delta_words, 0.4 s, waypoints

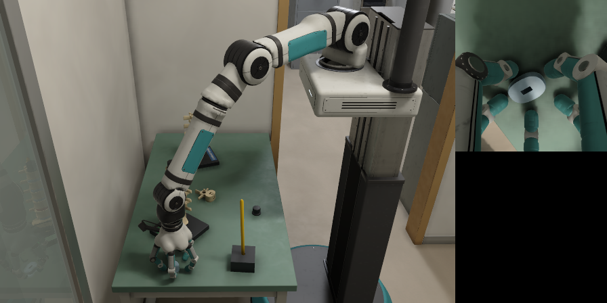R -156 924 900, 0 100 0, 96 0 27, 57, tips 0 -36 146, 34 -11 146, 21 30 146, -21 30 146, -35 -11 146. Base. Camera 1679, 0 51 86, 100 0 0

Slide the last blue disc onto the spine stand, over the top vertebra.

R right 1 tipaway 0 close 14t500509500i493502500m497495500r504495500l507502500 B500500500
